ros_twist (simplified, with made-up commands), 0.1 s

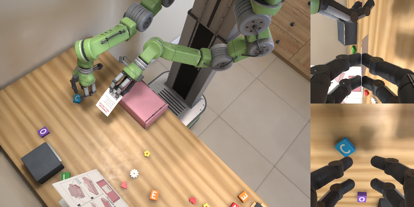R 632 -141 120, 23 0 -97, -1 100 0, 24, tips 19 -20 146, 18 20 147, -18 20 147, -18 -19 147. L 542 -23 168, 86 1 -50, -50 -1 -86, 0, tips 18 3 145, 18 -7 145, -18 -5 146, -18 5 145. Base. Camera 883 385 1140, -40 -24 -89, -70 70 13

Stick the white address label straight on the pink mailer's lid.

right_twist: {linear: {x: -0.008, y: 0.003, z: 0.005}, angular: {x: 0.00, y: -0.02, z: 0.00}}
right_gripper: {position: 0.024}
right_thumb: {thumb_x: 0.000, thumb_y: 0.000, thumb_z: 0.000}
right_index: {index_x: 0.000, index_y: 0.000, index_z: 0.000}
right_middle: {middle_x: 0.000, middle_y: 0.000, middle_z: 0.000}
right_ring: {ring_x: 0.000, ring_y: 0.000, ring_z: 0.000}
left_twist: {linear: {x: -0.008, y: 0.003, z: 0.004}, angular: {x: 0.00, y: 0.00, z: 0.00}}
left_gripper: {position: 0.000}
left_thumb: {thumb_x: 0.000, thumb_y: 0.000, thumb_z: 0.000}
left_index: {index_x: 0.000, index_y: 0.000, index_z: 0.000}
left_middle: {middle_x: 0.000, middle_y: 0.000, middle_z: 0.000}
left_ring: {ring_x: 0.000, ring_y: 0.000, ring_z: 0.000}
cmd_vel: {linear: {x: -0.263, y: 0.062}, angular: {z: -0.01}}
